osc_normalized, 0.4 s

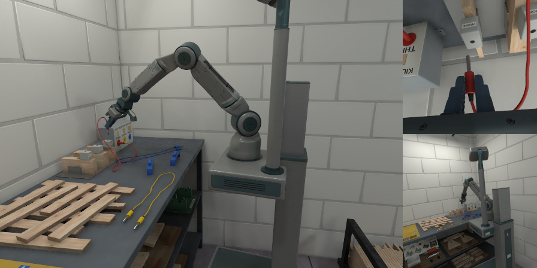R 752 64 190, 69 -4 -73, 2 100 -3, 13. Base. Camera -122 1143 467, 32 -92 -24, -95 -32 0

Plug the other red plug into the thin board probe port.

[0.027, 0.008, -0.037, 0.034, -0.017, -0.032, 0.99, 0.000, 0.000, 0.000]
